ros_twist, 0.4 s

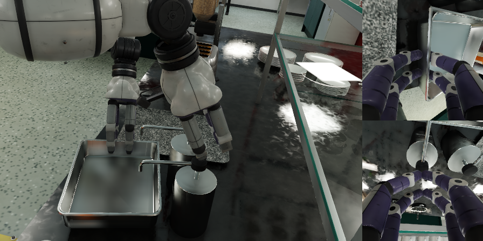R 987 -8 1177, 38 17 -91, -42 91 0, 0, tips 29 -13 234, 29 9 234, -29 11 234, -29 -11 234. L 686 156 972, 18 -55 -81, 25 -77 58, 1, tips 29 13 233, 29 -13 232, -29 -13 233, -29 13 233. Camera 1007 -610 1606, -14 84 -53, 97 23 11

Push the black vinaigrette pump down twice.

right_twist: {linear: {x: 0.000, y: 0.002, z: -0.067}, angular: {x: 0.00, y: 0.00, z: 0.00}}
right_gripper: {position: 0.000}
right_thumb: {thumb_x: 0.000, thumb_y: 0.009, thumb_z: -0.004}
right_index: {index_x: 0.000, index_y: -0.010, index_z: -0.006}
right_middle: {middle_x: 0.000, middle_y: -0.009, middle_z: -0.004}
right_ring: {ring_x: 0.000, ring_y: 0.009, ring_z: -0.004}
left_twist: {linear: {x: 0.000, y: 0.002, z: 0.002}, angular: {x: -0.02, y: 0.00, z: 0.00}}
left_gripper: {position: 0.000}
left_thumb: {thumb_x: 0.000, thumb_y: 0.000, thumb_z: 0.000}
left_index: {index_x: 0.000, index_y: 0.000, index_z: 0.000}
left_middle: {middle_x: 0.000, middle_y: 0.000, middle_z: 0.000}
left_ring: {ring_x: 0.000, ring_y: 0.000, ring_z: 0.000}
